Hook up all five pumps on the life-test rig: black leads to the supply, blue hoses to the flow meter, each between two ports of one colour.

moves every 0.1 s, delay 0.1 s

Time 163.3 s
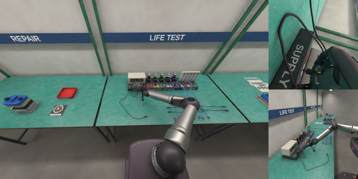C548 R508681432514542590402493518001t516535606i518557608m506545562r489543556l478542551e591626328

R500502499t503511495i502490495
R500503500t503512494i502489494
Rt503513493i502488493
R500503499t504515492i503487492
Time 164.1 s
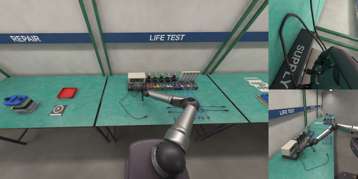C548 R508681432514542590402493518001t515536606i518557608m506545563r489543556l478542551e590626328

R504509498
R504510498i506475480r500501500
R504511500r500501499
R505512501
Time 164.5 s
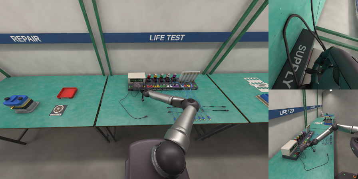C548 R509682432514541590402493518000t514538605i518558608m506545563r490543556l478542551e591628327

R508513499
R510512498
R508511495
R504512493
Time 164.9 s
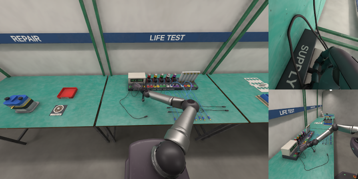C548 R510683432514541590402493518000t514540605i518561608m506545563r490543556l478542551e592630327

R500512495
R498512498i507470479
R501512501
R505512503
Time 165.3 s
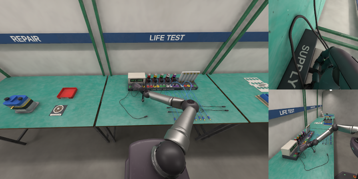C548 R509684432514541590402493519000t512541605i518561609m506545563r490543556l478542551e591630327

R508511501
R509510499
R504506497
R498501497t509522483i507471479
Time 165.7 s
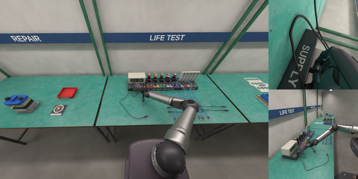C548 R510684432514541590402493518000t512541605i518561609m506545563r490543556l478542551e592630327

R496500497t508515489i505477485m500499502r500499502l500499501e498499502
R497499497t506501499i502492495m500498507r500499504l500499503
Rt505490502i500503499m500500508r500496507l501497506
Rt504488502i499506499m500498508r500498508l501498507
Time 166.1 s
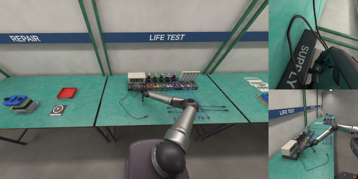C548 R509683431514542590402493518000t514538606i518560608m506544567r490542559l478541553e591629327

Rt504488503i499507500m500500506
Rt502491500i499504500m500500502
Rt503493500i500501500m500501501
Rt502495499r500500501
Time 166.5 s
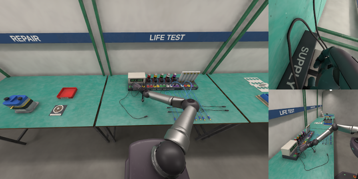C548 R508683431514542590402494518013t517527607i517566608m506544574r490540565l478539559e591629327

R500499500i500499500m500500501
R499497501t501498500
R499492501t501499500
R499487501t501501500
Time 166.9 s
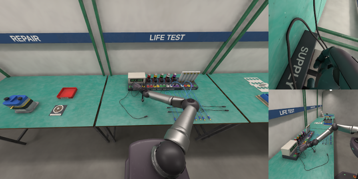C548 R508683431514542590402494518015t518524606i517566608m506544574r490540566l479539559e591628327

R499487500
R499489500t499502501
Rt498502501
Rt498502501
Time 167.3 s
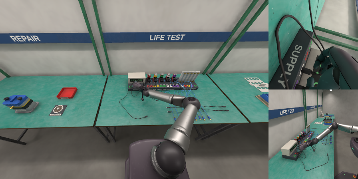C548 R508679431514542590402493518014t519526606i517566608m506544574r490540566l479539559e591624327

Rt498502500
hold
hold
Rt499501500
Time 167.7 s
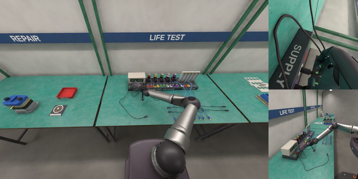C548 R508679431514542590402493518012t517528607i517566608m506544574r490540566l479539559e591624328

R500499498
R500496491
R501492482
R501486471e514486489
R502482463t501499500e517482487
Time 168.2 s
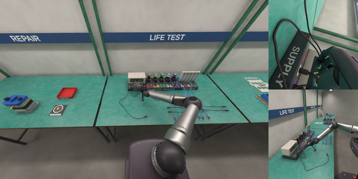C548 R508677428514542590402493518011t517529607i517566608m506544574r490540566l479539559e592622327

R501477458
R501473456
R501471457e513468484
R501471461e511469484
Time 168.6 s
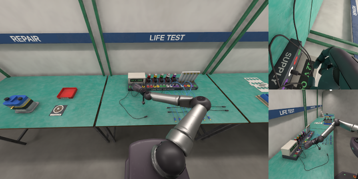C548 R508670413514542590402493518012t518528607i517566608m506544574r490540566l479539559e598615321

R501479473e508478488
hold
R500496496
hold
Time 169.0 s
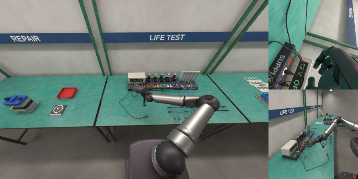C548 R508663405514542590402493518012t518528607i517566608m506544574r490540566l479539559e601606317

hold
hold
hold
hold
R500499500
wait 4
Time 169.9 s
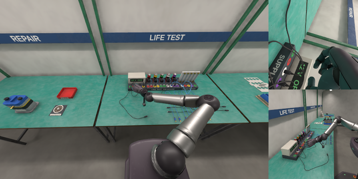C548 R508663405514542590402493518012t518528607i517566608m506544574r490540566l479539559e601606317

R498499498500499500500
R494500497499497500500
R488501495499494499500
R482503493498490498500
R475505489497486497500
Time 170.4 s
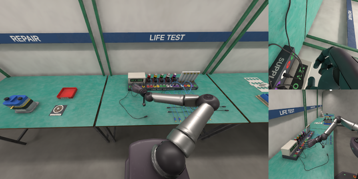C548 R505663404510543590401494514012t518528607i517566608m506544574r490540566l479539559e600605318

R469507485496482496500
R464509480495479495500
R462510475493475494500
R461511470492473493500
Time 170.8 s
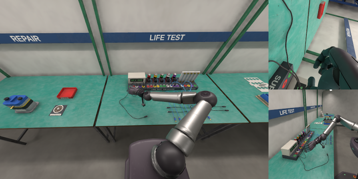C548 R494666399493547588400499492012t518528607i517566608m506544574r490540566l479539559e596601321

R463513464490470491500
R467514459489469489500
R472514454488467488500
R479513451487467486500
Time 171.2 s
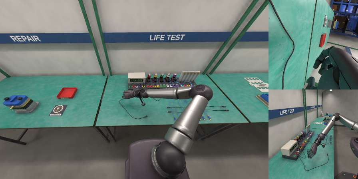C548 R480671386469559575410507457012t518528607i517566608m506544574r490540566l479539559e588594325

R488511449486467484500e469476510
R497509448485467482500e468475508
R506505449485468480500e467476506
R514501453485469479500e466475505
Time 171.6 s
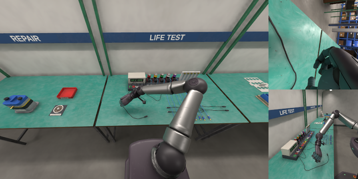C548 R475676368457577548436512424012t518528607i517566608m506544574r490540566l479539559e578584329

R521496456485471477500e465475503
R529495460485473474500e465477503
R538496464485475470500e464480503
R546497469487477466500e463484503
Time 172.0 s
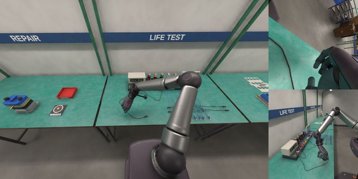C548 R483676351469593519470509405012t518528607i517566608m506544574r490540566l479539559e567576330

R551495477489480463500e464487503
R551490484492483463500e466488502
R548484491495486464500e469489501
R542480497497489467500e472491500
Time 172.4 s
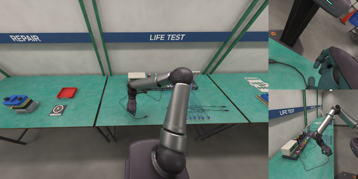C548 R502674343508600503496503400012t518528607i517566608m506544574r490540566l479539559e555570331

R535479500499491471500e476493499
R528480502500493476500
R521483502500495481500
R514487502500497487500
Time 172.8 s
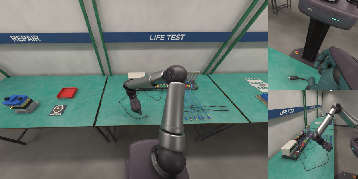C548 R515667343540592504508501400012t518528607i517566608m506544574r490540566l479539559e547567330

R508492501500498492500
hold
hold
R501499499
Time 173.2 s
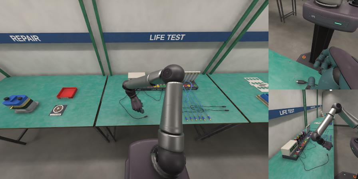C548 R518664344548587504510500400012t518528607i517566608m506544574r490540566l479539559e543566330

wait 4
R501500499
hold
hold
R502517498
R502534498
R502548499
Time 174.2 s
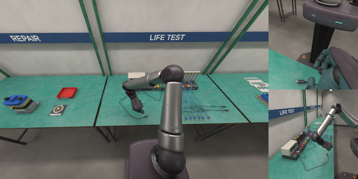C548 R518667344548587505510500401012t518528607i517566608m506544574r490540566l479539559e543567331

R501550499
R501543499501500501500
R501532499
R501518499
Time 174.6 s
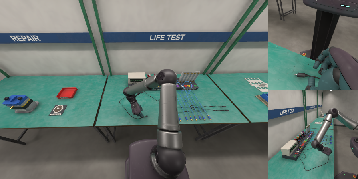C548 R518683343548587505510500400012t518528607i517566608m506544574r490540566l479539559e541577337

R501508499
hold
hold
hold
R510502497500493500500
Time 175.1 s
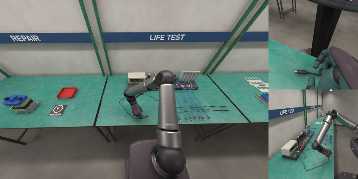C548 R518687343548588505510500400012t518528607i517566608m506544574r490540566l479539559e540580339

R518505494500486500500e504498499
R522510493500481500500
R519514494500481500500
R514521496500487500500
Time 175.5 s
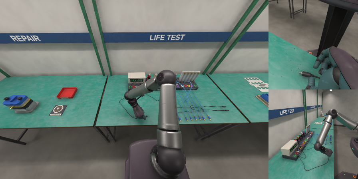C548 R523689342547588512526500403012t518528607i517566608m506544574r490540566l479539559e541579338

R508526497500493500500
R505525498
R502520499
R501511499
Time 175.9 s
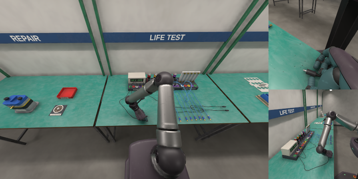C548 R526698341545588516534500406012t518528607i517566608m506544574r490540566l479539559e540584340

R501505499
Rt499505501i500496501
hold
hold
Rt499504500i500495500
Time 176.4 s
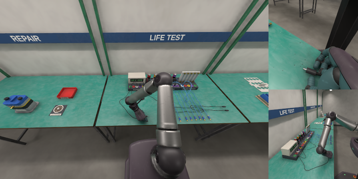C548 R526698342545587517535500406011t519529607i518565608m506544574r490540566l479539559e539585341

hold
Rt498500499
Rt498498499i500495500
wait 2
Rt499503500i500499500
Rt499508498i501494498m500500497r500500498l500501498
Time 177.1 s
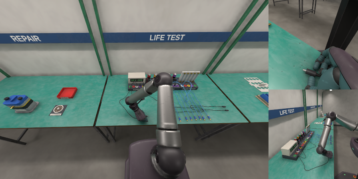C548 R526698341546588516534499406010t519528606i518562607m506544574r490540566l479539559e539585341

Rt500513495i502489495r500500497l501500497
Rt500514495i502488495m500500497l501501497
Rt500511496i502491496m500500497r500500497l501501498
Rm500500497r500500497l501501498
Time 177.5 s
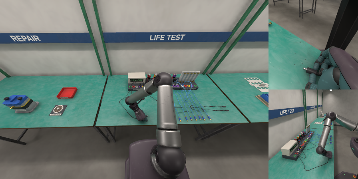C548 R526699342545588516534500406001t519534604i519558605m506544571r490540563l479540556e539585341

Rt500511496i502490496m500500497l500500498
Rm500500497r500500497l500500498
Rm500500497l500500498
R502499499
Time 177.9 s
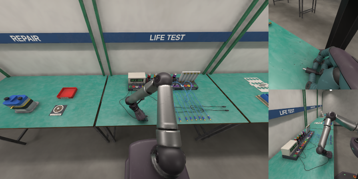C548 R526699342545588517534500406001t520535605i521558606m506544567r490540560l479540554e539585341

R502493499m500500497r500501497l500501498
R502483499
R501471499i500489495m500501498
R500461499t501507497i499493497m500501498r500501498l500501499
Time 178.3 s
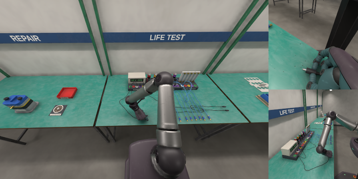C548 R526696342545588517534500406000t518536605i521558607m506544564r490541557l478541552e540583340

R500453499t501505498i499495498e510468482
R501458499r500501499
R502474499t501506497i501494497r500502500
R501489499t501507496i501493496
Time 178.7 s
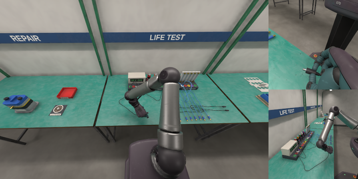C548 R526681342545588517534500406001t518535606i519558607m506545562r490542556l478542551e543573335

Rt500505497i500495497
Rt500505498
hold
R501500499
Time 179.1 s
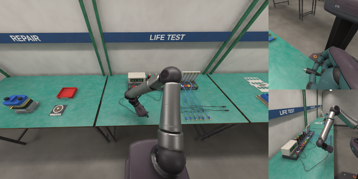C548 R526680342545588516534500406001t518535605i518558607m506545562r490543556l478542551e543571333

B500499500
B500495500
B500487500
B500477500
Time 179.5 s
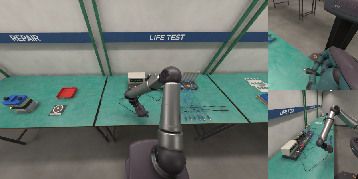C548 R526680342546587516534500406001t518535606i518558607m506545562r490543556l478542551e543571333

B500467500
B500458500
B500450499
B500444499
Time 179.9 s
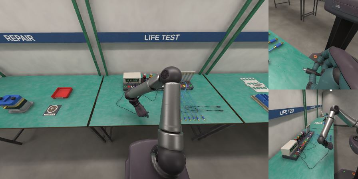C548 R527680342545588516534500406001t518535606i518558607m506545562r490543556l478542551e541571333

B500439500
B500435500
B500433499
B500432499
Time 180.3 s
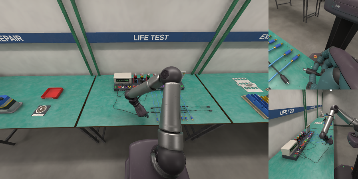C548 R526680342545588516534500406001t518535606i518558607m506545562r490543556l478542551e540571333

B500433500
B500436500
B500440499
B500445499
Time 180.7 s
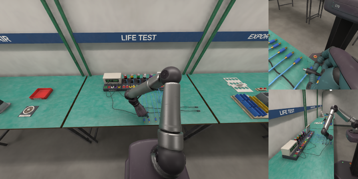C548 R526680342545588516534500406001t518535606i518558607m506545562r490543556l478542551e539571333

B500451500
B500459500
B500467500
B500477500
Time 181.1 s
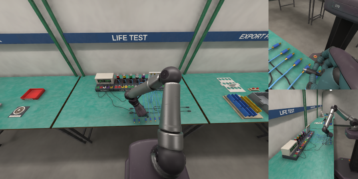C548 R526680342545588516534500406001t518535606i518558607m506545562r490543556l478542551e541571333

B500487500
hold
hold
hold
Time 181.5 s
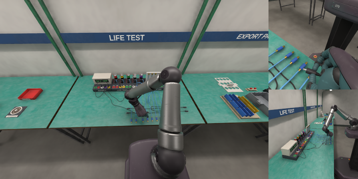C548 R526680342545588516534500406002t518535606i518558607m506545562r490543556l478542551e543571333

hold
hold
R500493504499506505500
R498487508497512509500
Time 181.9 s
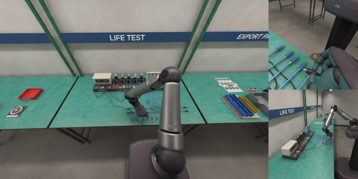C548 R526680342545588516534500406002t518535606i518558607m506545562r490543556l478542551e543571333

R497483512496517513500
R496484513496518514500
R496485515497518514500
R495486516498518514500
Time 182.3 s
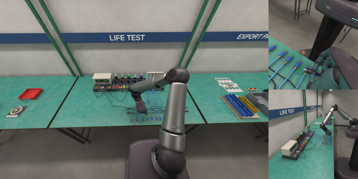C548 R524675345534594505515500401001t518535606i518558607m506545562r490543556l478542551e551570331

R494487517499518514500
R494488517500518514500
R493489518501518514500
R493491518502519514500
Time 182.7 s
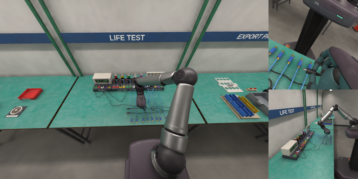C548 R521670351518598498493499400001t518535606i518558607m506545562r490543556l478542551e559570329

R493492519502518514500
R492493520503518514500
R492493521504518514500
R492494522504518514500
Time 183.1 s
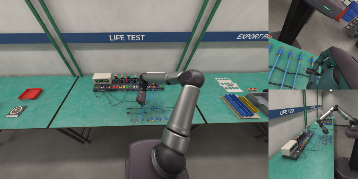C548 R518668358501600499471499404001t518535606i518558607m506545562r490543556l478542551e566571327

R492495523505518513500
R491496523506518513500
R490497523507518513500
R491498524507518513500
